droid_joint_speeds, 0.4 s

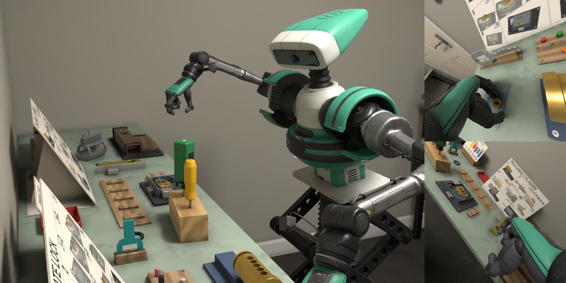R joints 109 115 -74 121 106 -75 -11, 365 -442 180, 1 -1 -100, 95 32 1, 30, tips 16 16 107, 16 78 108, 6 44 74, -10 41 66, -22 39 59. L joints 65 86 -59 70 77 -49 21, 514 670 17, 1 0 -100, -85 -52 -1, 40, tips 15 -19 124, 24 -74 125, 6 -74 126, -10 -40 66, -21 -39 60. Torso joints 200. Base. Camera 922 1314 577, -35 -90 -26, -93 37 -1

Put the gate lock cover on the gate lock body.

[0.00, 0.00, 0.00, 0.00, 0.00, 0.00, 0.00, 0.69, 0.000, 0.000, 0.000, 0.000, 0.000, 0.000, 0.000, 0.000, 0.000, 0.000, 0.000, 0.000, 0.000, 0.000, 0.000, 0.00, 0.00, 0.00, 0.00, 0.00, 0.00, 0.00, 0.71, 0.000, -0.023, 0.000, 0.000, 0.018, 0.000, 0.000, 0.025, 0.001, 0.000, 0.000, 0.000, 0.000, 0.000, 0.000, 0.000, 0.000, 0.000, 0.000]
